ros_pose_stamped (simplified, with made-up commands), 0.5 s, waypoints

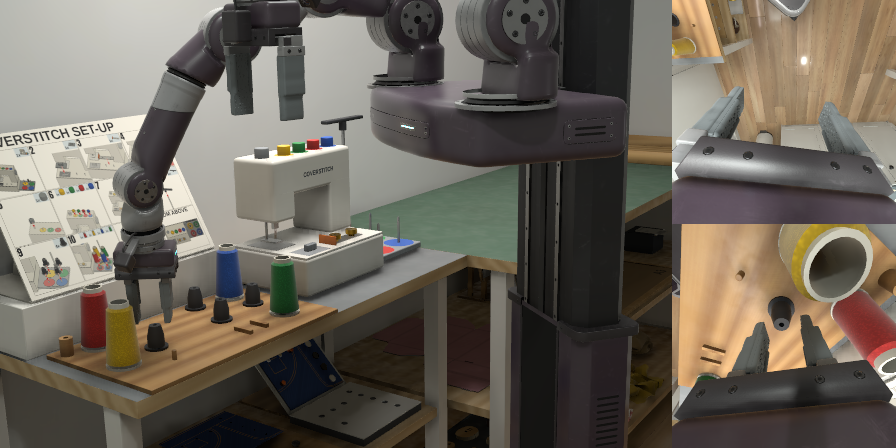R 508 -193 68, -3 -14 -99, 97 -23 0, 41. L 374 182 432, 0 0 -100, -40 92 0, 94. Base. Camera 582 1254 537, -26 -94 -23, -96 27 -3
right_pose: {position: {x: 0.5078, y: -0.1930, z: 0.0678}, orientation: {x: 0.784, y: 0.617, z: -0.056, w: 0.045}}
right_gripper: {position: 0.0409}
left_pose: {position: {x: 0.3738, y: 0.1820, z: 0.4324}, orientation: {x: 0.203, y: -0.979, z: -0.001, w: 0.001}}
left_gripper: {position: 0.0940}
base: {forward: 0.0000, left: 0.0000, turn_left: 0.000}

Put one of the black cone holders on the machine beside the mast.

right_pose: {position: {x: 0.5058, y: -0.1922, z: 0.0293}, orientation: {x: 0.784, y: 0.617, z: -0.056, w: 0.045}}
left_pose: {position: {x: 0.3743, y: 0.1820, z: 0.4322}, orientation: {x: 0.203, y: -0.979, z: -0.001, w: 0.001}}
base: {forward: -0.0001, left: 0.0000, turn_left: 0.000}
